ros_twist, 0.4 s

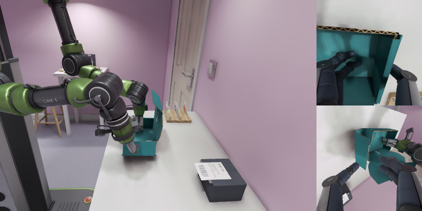R 449 -189 965, 26 68 -69, -20 74 65, 46, tips 0 -33 146, 12 31 147, -12 31 147. L 471 89 839, 5 4 -100, 5 100 4, 47, tips 0 32 145, 12 -40 144, -12 -24 146. Base. Camera 455 -700 1304, 12 91 -39, 99 -10 7

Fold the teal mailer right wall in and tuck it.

right_twist: {linear: {x: 0.005, y: -0.053, z: -0.117}, angular: {x: 0.82, y: 0.02, z: 0.28}}
right_gripper: {position: 0.047}
right_thumb: {thumb_x: 0.000, thumb_y: 0.000, thumb_z: 0.000}
right_index: {index_x: 0.000, index_y: 0.000, index_z: 0.000}
right_middle: {middle_x: 0.000, middle_y: 0.000, middle_z: 0.000}
left_twist: {linear: {x: 0.000, y: 0.000, z: 0.000}, angular: {x: 0.00, y: 0.00, z: 0.00}}
left_gripper: {position: 0.032}
left_thumb: {thumb_x: 0.000, thumb_y: 0.000, thumb_z: 0.000}
left_index: {index_x: 0.000, index_y: 0.000, index_z: 0.000}
left_middle: {middle_x: 0.000, middle_y: 0.000, middle_z: 0.000}
cmd_vel: {linear: {x: 0.000, y: 0.000}, angular: {z: 0.000}}
